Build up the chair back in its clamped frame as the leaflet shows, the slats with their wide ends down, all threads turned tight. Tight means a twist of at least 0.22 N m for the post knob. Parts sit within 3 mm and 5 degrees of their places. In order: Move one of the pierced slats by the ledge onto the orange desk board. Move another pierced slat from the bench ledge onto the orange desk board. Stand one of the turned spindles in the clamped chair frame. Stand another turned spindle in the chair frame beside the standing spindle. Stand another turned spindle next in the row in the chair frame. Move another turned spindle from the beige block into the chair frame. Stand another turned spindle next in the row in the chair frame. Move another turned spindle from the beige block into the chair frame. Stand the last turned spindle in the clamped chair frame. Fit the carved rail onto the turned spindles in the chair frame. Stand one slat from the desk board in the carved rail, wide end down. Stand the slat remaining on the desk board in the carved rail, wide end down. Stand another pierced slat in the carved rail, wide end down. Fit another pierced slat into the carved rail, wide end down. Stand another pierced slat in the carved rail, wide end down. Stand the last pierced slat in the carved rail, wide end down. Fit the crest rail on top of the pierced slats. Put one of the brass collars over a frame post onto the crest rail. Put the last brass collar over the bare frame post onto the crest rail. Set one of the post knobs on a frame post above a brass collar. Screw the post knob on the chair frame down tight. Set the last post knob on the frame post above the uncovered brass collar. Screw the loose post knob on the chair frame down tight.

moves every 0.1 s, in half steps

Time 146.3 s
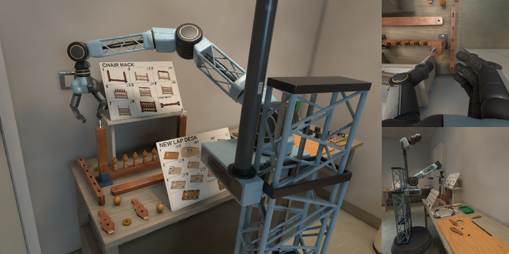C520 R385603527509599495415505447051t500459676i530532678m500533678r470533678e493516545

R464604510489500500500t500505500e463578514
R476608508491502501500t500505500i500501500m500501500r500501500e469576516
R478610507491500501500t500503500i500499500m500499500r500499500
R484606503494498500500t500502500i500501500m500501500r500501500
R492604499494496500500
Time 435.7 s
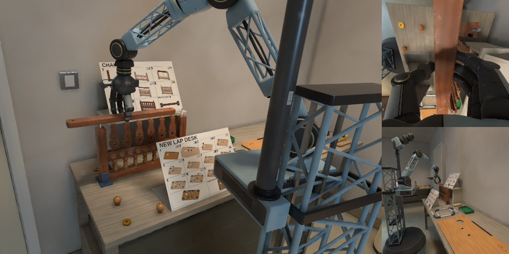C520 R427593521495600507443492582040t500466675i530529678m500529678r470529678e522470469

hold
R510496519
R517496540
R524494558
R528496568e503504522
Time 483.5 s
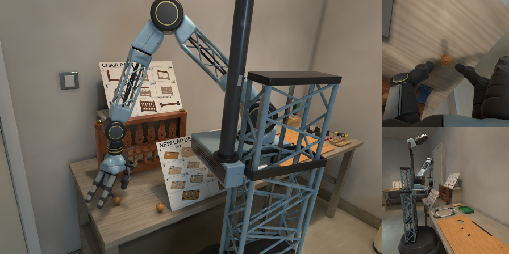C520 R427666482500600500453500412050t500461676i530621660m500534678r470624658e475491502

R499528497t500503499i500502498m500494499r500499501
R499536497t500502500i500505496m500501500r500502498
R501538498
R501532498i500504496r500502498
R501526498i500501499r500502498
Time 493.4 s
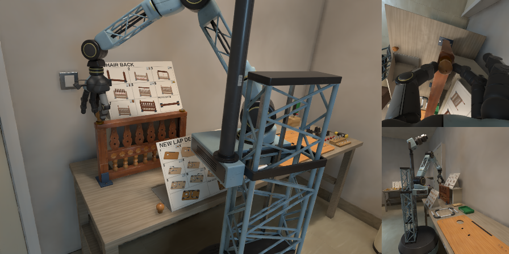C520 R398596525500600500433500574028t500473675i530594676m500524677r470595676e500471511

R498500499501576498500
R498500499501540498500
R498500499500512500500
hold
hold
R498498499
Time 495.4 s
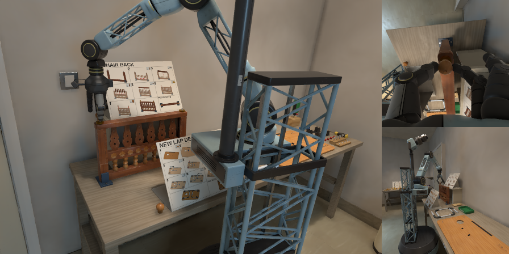C520 R398596525500600501455500589028t500473675i530594676m500524677r470595676e499471508

R498494499500492500500t500499500m500501500
R498496499500486500500
R498496499500458500500
R500498500500428500500t500499500m500500499
R502500501499414502500t500497500i500502499m500503500r500502499
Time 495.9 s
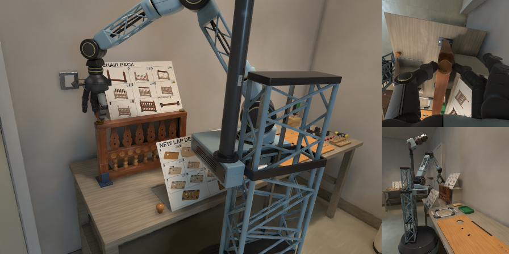C520 R398595524500600501429500570033t500470676i530594676m500527677r470595676e500471510

R502500501497412501500t500496500m500504500
R502498501498412499500t500496499
R499500502500412500500i500512494r500512494
R500500500500412500500t500499500i500516491r500517491
R502500501500412500500i500521487m500501501r500516490
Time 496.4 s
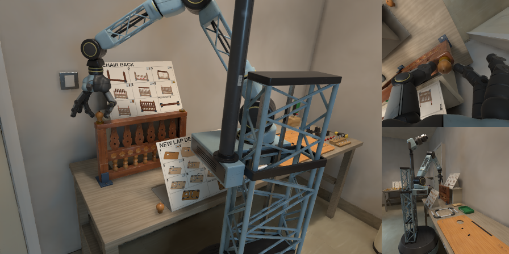C520 R398595524500600500400500494041t500466675i530604671m500531677r470606671e501471518

R502500501500412500500i500518488r500516489
R502500501500410500500i500513491r500513490
R500500500500412500500i500507494m500501500
R500500500498412499500r500504496
R500498500498410499500i500501499r500503497
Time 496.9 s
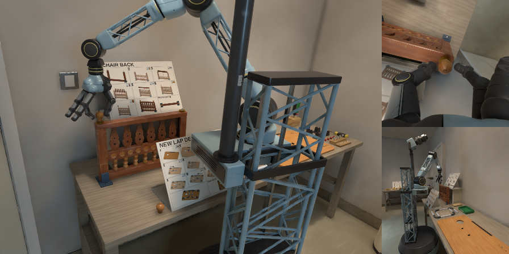C520 R398595524500600500439501421042t500466676i530621660m500532678r470622660e502473526

R499498502500408500500i500505496
R502500501500408500500i500505496r500503497
R502500501500408500500r500505496
R500498500500408500500
R500498500498408499500r500504497
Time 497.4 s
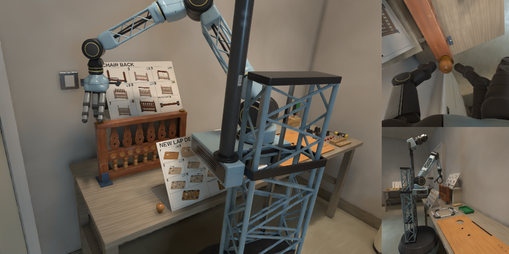C520 R398595525500600501522501402043t500466676i530624658m500532678r470624658e503476536

R500500500498408499500r500501499
R501500503500408500500
R502500501500408500500i500502498
R500500500500408500500
R500500500498430499500r500502498
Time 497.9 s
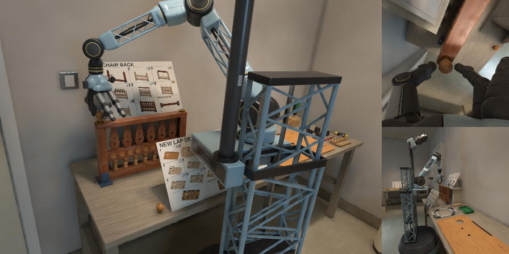C520 R398595525500600501589500455043t500466676i530623658m500532678r470623659e503480546

R500500500498466499500
hold
hold
hold
hold
hold
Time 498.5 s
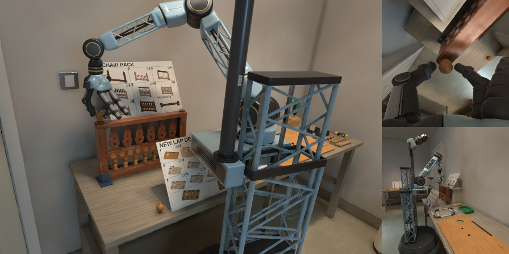C520 R398595525501600500595499468043t500466676i530623659m500532678r470623659e503482548

hold
R500500500
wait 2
R503504497500502500500t500503500i500502498m500496500r500502498
R505508493500504500500t500505500m500495500
R504506495499504502500m500495500
R503502499500504500500t500505500m500495500
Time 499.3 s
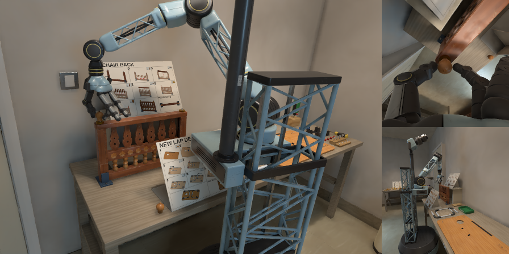C520 R398597524500600500594500466035t500470676i530622659m500528678r470622659e503481548

R502500501500506500500t500501500m500499500
R500500500500514500500t500504499i500501499m500494498r500501499
R502500501500546500500t500509497i500498502m500487495r500498501
R502498501500578500500t500515495i500494504m500479492r500495504
R501498498502592501500i500492506r500493506
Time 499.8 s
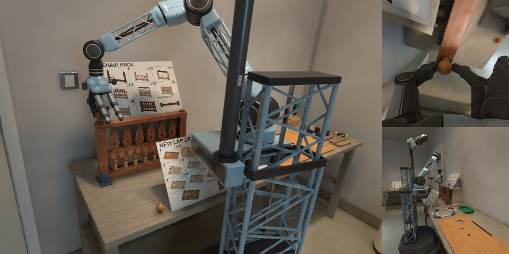C520 R398597524500600500571500430028t500471675i530617664m500523677r470615665e503479544

R501498498502594501500t500516495i500492506m500480493r500494504
R503498499500592500500i500496503r500495503
R503498499500592500500i500499501r500496503
R503498499500590500500r500493505
R503498497500590500500
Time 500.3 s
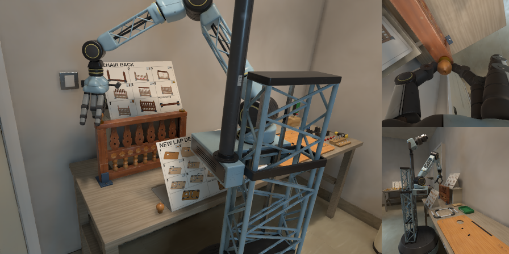C520 R398597524500600500492500400028t500471675i530609670m500522677r470608671e502475534

R503498497501590498500i500499500r500499501
R503498497501590498500
R505498498500590500500
R506498496500590500500i500495503
R506498496501590498500i500493504
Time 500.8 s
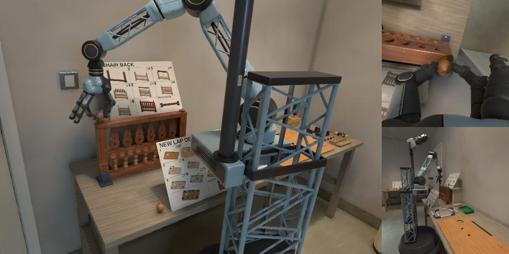C520 R398597524500600500419500441027t500472675i530605671m500523677r470606671e502473525

R504498495501590498500
R504498495500590500500
R505498493500590500500i500497501
R505498493501590498500e495494460
R503498492501588498500i500497501
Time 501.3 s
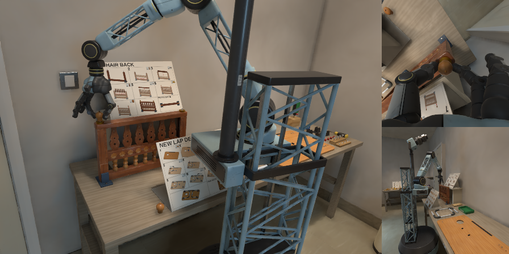C520 R398597525500600500403500522028t500473675i530598675m500524677r470606671e501471516

R503500492501588498500i500496501
R503500492501590498500
R503500492501590498500
R500500494500566500500
R500498494500528500500
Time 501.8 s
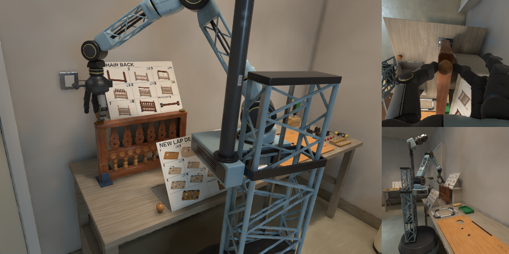C520 R398597525500600501442499581028t500474675i530595676m500525677r470606671e499471509

hold
hold
R501500498500500500500
hold
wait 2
R500500500500500500500
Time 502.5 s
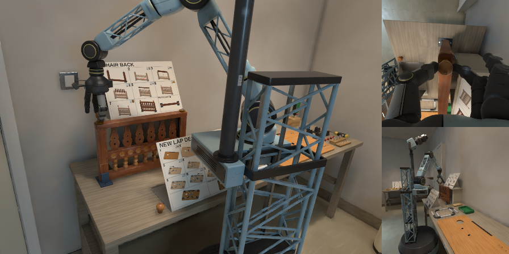C520 R398597525500600501443499582028t500474675i530595676m500525677r470606671e500471508

hold
hold
hold
R501500496498496499500t500511496m500480493
R500498494498492499500t500505498m500491497r500501500
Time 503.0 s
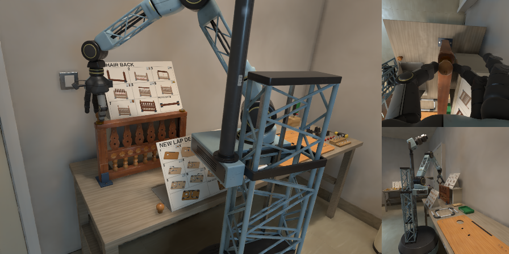C520 R399597525499600501442499581028t500474675i530595676m500525677r470606671e500471509

R500498494498490499500t500499500m500499500
R500500494498486499500m500501500
R501500496498458499500t500499500r500500501
R501498498500426500500t500499500m500499499r500498502
R502498501500412500500t500497500i500502499m500500499r500501500
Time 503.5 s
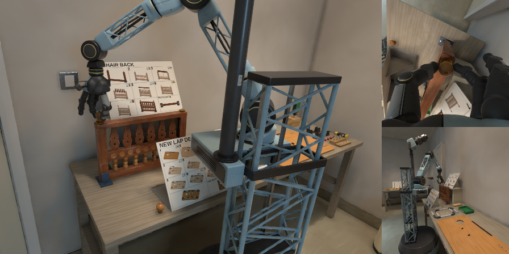C520 R398597524500600501414499551032t500472675i530595676m500528677r470605672e500471512

R502498501500412500500t500494500i500507497m500503500r500505497
R502500501500412500500t500494500i500518490m500504500r500508494
R500500500500412500500i500520488m500504501r500513490
R500500500500412500500i500519487m500502501r500512490
R500500500498410499500i500514490r500512491
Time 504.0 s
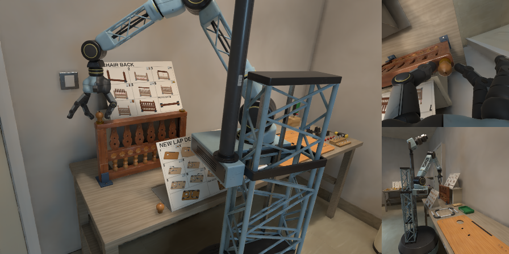C520 R398597524500600501405500470043t500466675i530617663m500532678r470618662e501472519

R502500501498408499500i500509493r500507494
R501500503500408500500i500505496
R502498501500408500500r500502498
R500498500500408500500
R499500502500408500500i500501499r500501499
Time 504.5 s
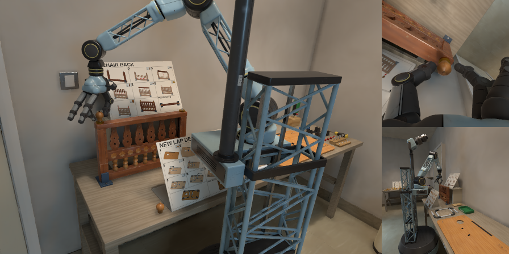C520 R399596524500600501463501407043t500466675i530624657m500532678r470624657e502473528

R500500500500408500500
R500500500498408499500
R502498501498408499500
R502500501500408500500
R500500500500408500500
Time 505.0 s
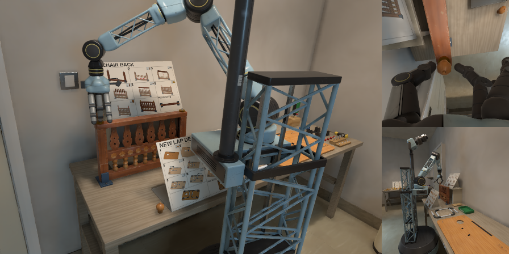C520 R399597524500600501548501412043t500466675i530624657m500532678r470624657e503477538

R500500500500408500500
R499500502498408499500
R500498500498408499500
R500498500499410502500
R502500501500436500500
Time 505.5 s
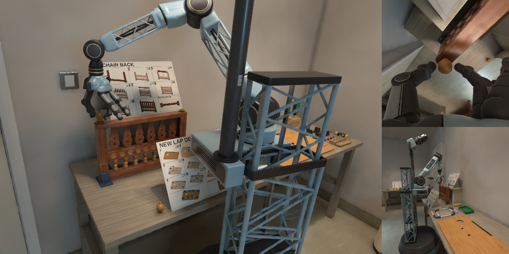C520 R398596524500600501598500478043t500466675i530624657m500532678r470624657e503482549

R502500501500474500500
hold
hold
R501500503m500499500
R503502503500504500500t500503501m500495500
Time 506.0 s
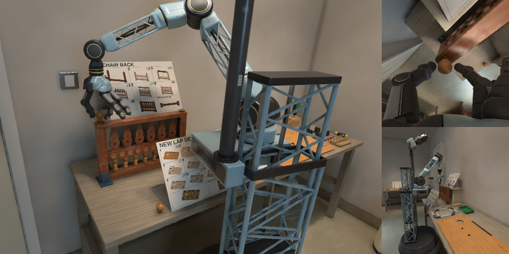C520 R399597524500600500599500483042t500466675i530624657m500532678r470624657e503482550

R504500501500506500500t500504501m500494500
R502498501500506500500m500494500
R500500500500506500500t500505500m500495500
R500500500500514500500t500503499i500500501m500497499
R503500499500544500500t500507498i500497503m500491497r500496504
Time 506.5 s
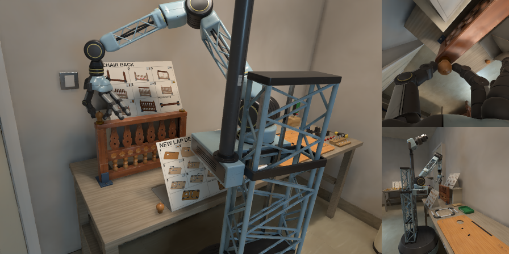C520 R399597524500600500596500471032t500470676i530625657m500525678r470624657e504482549

R503500499500576500500t500512496i500493506m500483493r500493506
R501500498500592500500t500515495i500493506m500479492
R500498500500594500500i500492506m500481493r500492506
R502498501500594500500t500516495i500492506m500480493r500492506
R502498501500594500500i500492506r500492506
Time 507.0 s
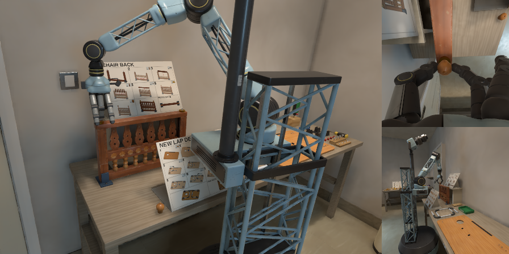C520 R399597524500600500541500409028t500471675i530614666m500522677r470614666e503477540

R502498501500592500500i500492505r500492505
R502498501501592498500i500492505r500492505
R503498499501592498500i500492505m500479492r500492505
R504498499502592501500i500492505r500492505
R504498499502590501500i500492504r500492504
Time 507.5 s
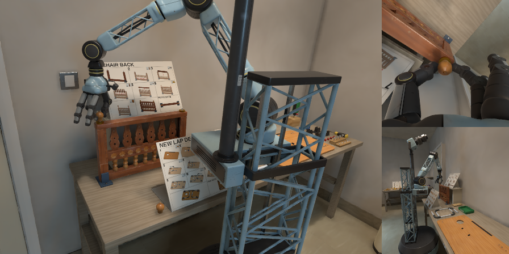C520 R398597524500600500456500410028t500472675i530602673m500523677r470602673e502474530

R504498499500590500500
R504498499501590498500
R504498499501588498500i500496502r500497501
R505498498501588498500
R505498498500590500500
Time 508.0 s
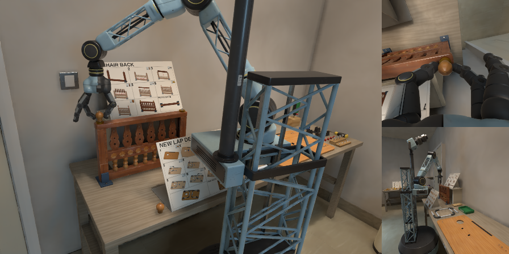C520 R398597524500600500403500474028t500473675i530595676m500524677r470595676e501472522

R505498498501590498500
R505498498501588498500e495496462
R503500497501588498500
R505500498501590498500
R505500498501590498500
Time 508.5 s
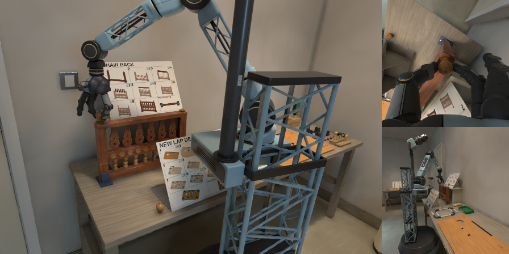C520 R398597525500600500417500556028t500473675i530594677m500524677r470595676e500471513

R505500498501588498500
R505500498501572498500
R503500497501536498500
hold
R505500498498500499500
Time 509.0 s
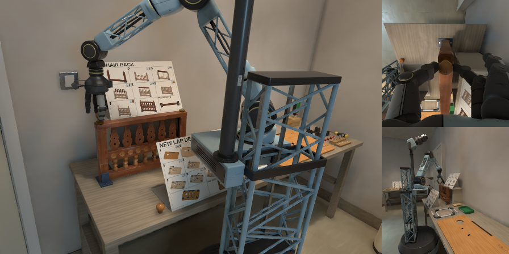C520 R398597525500600501447499585028t500474675i530594677m500525677r470595676e499471508

hold
hold
R502498501500500500500
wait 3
R500500500500500500500
hold
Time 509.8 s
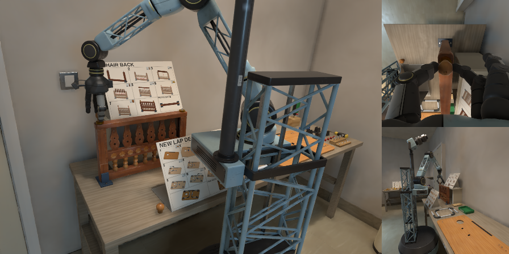C520 R398597525499600501447499585028t500473675i530594677m500524677r470595676e499471508

hold
hold
R503498499498496499500t500510497m500482494
R505498498499492497500t500503499m500494498
R505500498499490497500t500499500m500500501
R503500497500486500500m500501500
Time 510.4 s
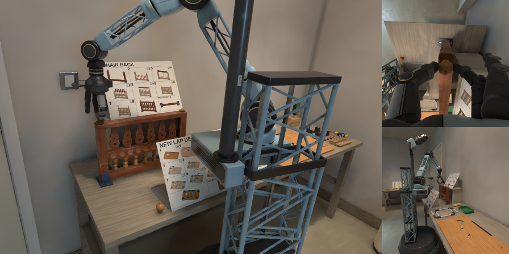C520 R399597524500600501443500582030t500473675i530594677m500526678r470595676e499471509

R503500499500458500500t500499500
R503500499500428500500t500498500m500499499
R500500500498414499500t500496500m500500499
R501498498498412499500t500495500i500510495m500503499r500510495
R500498500500412500500t500495500i500517491m500504499r500519489
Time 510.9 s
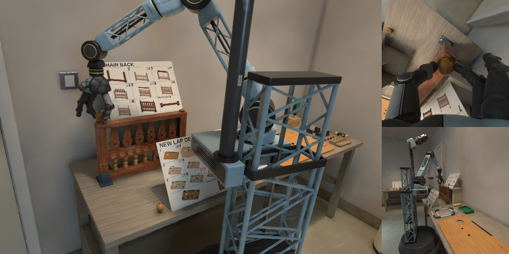C520 R399597524500600500406500533036t500469676i530596676m500529678r470597675e500471514

R502498501499412502500i500523486m500504500r500520488
R502500501500410500500i500519487m500502500r500518488
R501500503500410500500i500512491m500500501r500512491
R500500500500412500500i500508493m500500501r500508493
R500500500498412499500r500505496
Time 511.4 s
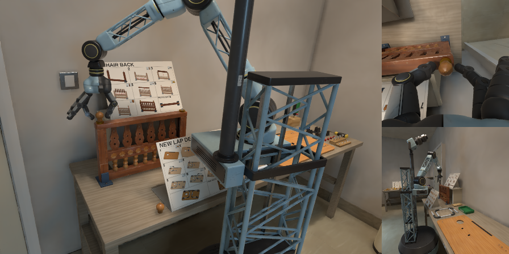C520 R399597524500600501413500451043t500466676i530621660m500532678r470622659e502472522

R500500500498410499500i500503497
R499500502500408500500
R502498501500408500500
R503498499500408500500
R500500500500408500500
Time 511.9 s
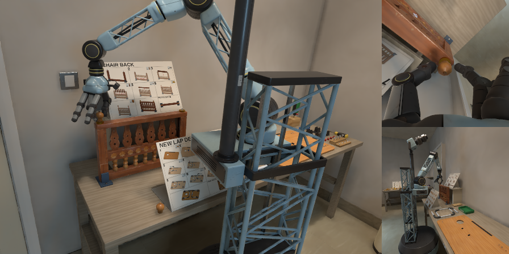C520 R399597524500600501481501402043t500466676i530624657m500532678r470625657e503474531

R500500500498408499500
R500498500498408499500
R501500503500408500500
R499500502499408502500
R500500500500408500500
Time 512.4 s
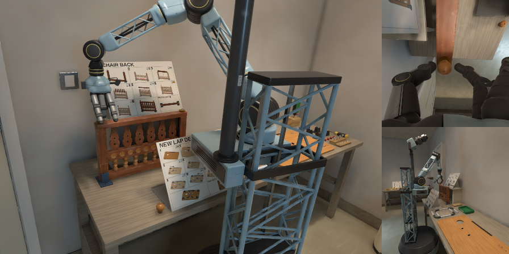C520 R399597524500600501564500423043t500466676i530624657m500532678r470625657e503478541

R502500501500408500500
R500498500498408499500
R500500500498432499500
R500500500500470500500
R501500498
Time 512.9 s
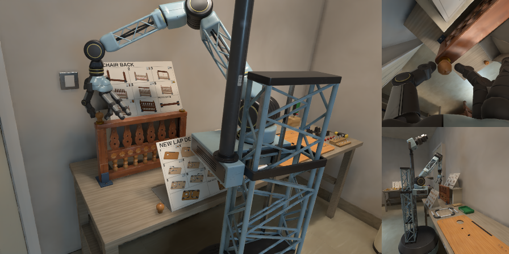C520 R399597524500600500598500479043t500466676i530624657m500532678r470625657e503482550

hold
Rm500499500
R500500500500502500500t500503500m500496500
R501500498500504500500t500504500m500495500
R503502499500506500500t500504500m500495500
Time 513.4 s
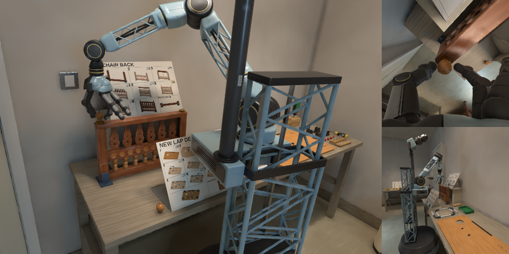C520 R399597524500600500597500478038t500468676i530624657m500530678r470625657e503482550

R502502501500506500500t500504500m500495500
R500500500500506500500t500501500m500497499
R500498500500508500500t500506498i500496504m500491497r500497502
R503500499500530500500t500511497i500493506m500484494r500494505
R503500499500566500500t500515495i500493506m500479492r500492506
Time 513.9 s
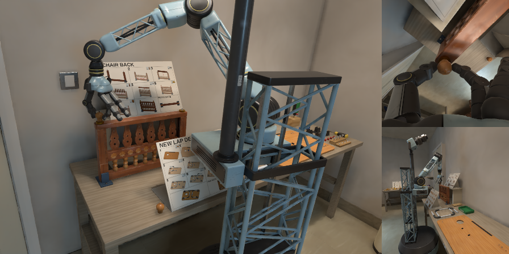C520 R399597524500600500594500465030t500470675i530622660m500523677r470621660e503481548

R502498501500588500500i500492506m500482493r500492506
R500498500500592500500t500516495i500492506m500481493r500492506
R502498501500594500500i500492506r500492505
R502498501502594501500i500492505r500492505
R502498501502594501500i500492505r500492505
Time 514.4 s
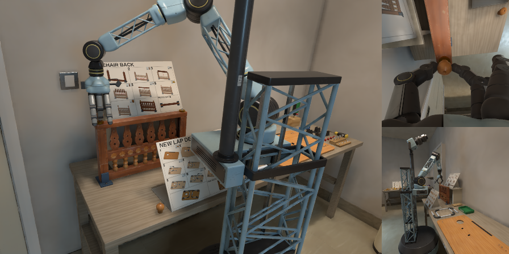C520 R398597524500600500534500406028t500471675i530610668m500522677r470609668e503477538

R504498499500594500500i500492505r500492505
R504498499500592500500i500492505r500492505
R504498499501592498500r500492504
R504498499501590498500i500497502r500493504
R504498499500590500500
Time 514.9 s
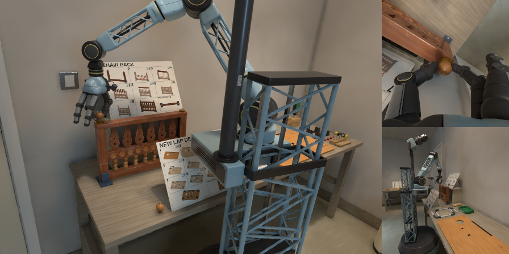C520 R398597524500600500450500413028t500472675i530600675m500523677r470598675e502474528

R504498499500590500500r500496502
R504498499501590498500i500501499m500480493
R504498499501590498500
R505498498503588499500
R505498498503588499500i500498500
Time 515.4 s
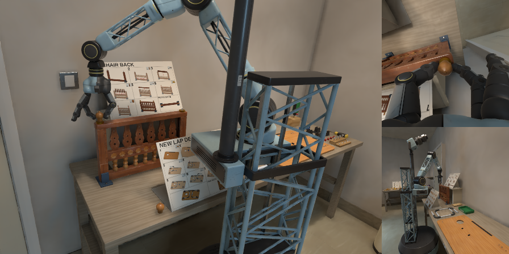C520 R398597524500600500402500481028t500473675i530601674m500524677r470594677e501472520

R505500498500590500500e497494463
R505500498500590500500t500513496i500496501
R505500498501590498500i500496502
R505500498501590498500
R505500498501588498500
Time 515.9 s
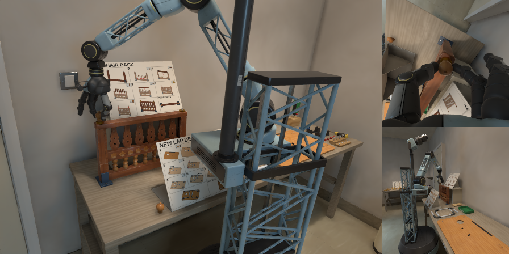C520 R398597524499600501421499561028t500474675i530596676m500525677r470594677e500471511

R505500498499582497500
R505500498499552497500
hold
R505500498500502500500
hold
